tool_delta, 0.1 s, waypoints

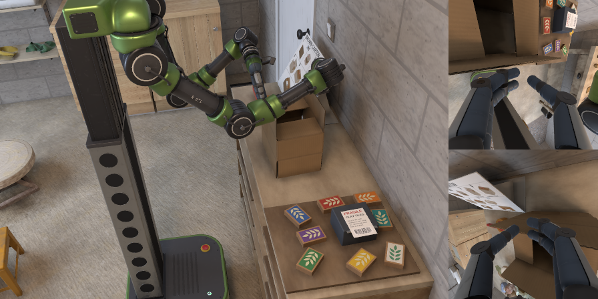R 293 884 1490, 6 85 52, 18 50 -85, 12, tips 0 -15 146, 12 14 147, -12 14 146. L 72 883 1453, 20 85 -49, 2 -51 -86, 13, tips 0 15 146, 12 -14 147, -12 -14 147. Base. Camera 1193, -5 61 79, 100 8 0

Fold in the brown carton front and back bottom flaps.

R508509532509500501501t500500501i500500499m500500500 L481494527493499499501t500500500i500500500m500500500 B500500500
